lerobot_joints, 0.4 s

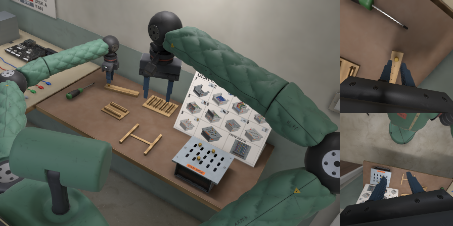R joints 150 31 -96 112 -34 95 -128, 430 -2 482, 0 -1 -100, -47 88 0, 54. L joints 92 58 -85 74 89 -96 -55, 883 580 61, 0 -1 -100, 95 32 0, 24. Torso joints 504. Base. Camera -243 -410 1034, 70 37 -61, 55 -82 13
{"right_j1.pos": 150.0, "right_j2.pos": 31.0, "right_j3.pos": -96.2, "right_j4.pos": 111.7, "right_j5.pos": -33.6, "right_j6.pos": 95.0, "right_j7.pos": -127.8, "right_grip.pos": 49, "left_j1.pos": 92.0, "left_j2.pos": 58.0, "left_j3.pos": -84.8, "left_j4.pos": 74.4, "left_j5.pos": 89.1, "left_j6.pos": -96.2, "left_j7.pos": -54.7, "left_grip.pos": 22, "t1.pos": 504.4, "forward.pos": 0.0, "left.pos": 0.0, "turn_left.pos": 0.0}

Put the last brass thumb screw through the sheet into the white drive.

{"right_j1.pos": 150.0, "right_j2.pos": 31.0, "right_j3.pos": -96.2, "right_j4.pos": 111.7, "right_j5.pos": -33.6, "right_j6.pos": 95.0, "right_j7.pos": -127.8, "right_grip.pos": 49, "left_j1.pos": 92.0, "left_j2.pos": 58.0, "left_j3.pos": -84.8, "left_j4.pos": 74.5, "left_j5.pos": 89.1, "left_j6.pos": -96.2, "left_j7.pos": -54.6, "left_grip.pos": 22, "t1.pos": 504.4, "forward.pos": 0.0, "left.pos": 0.0, "turn_left.pos": 0.0}
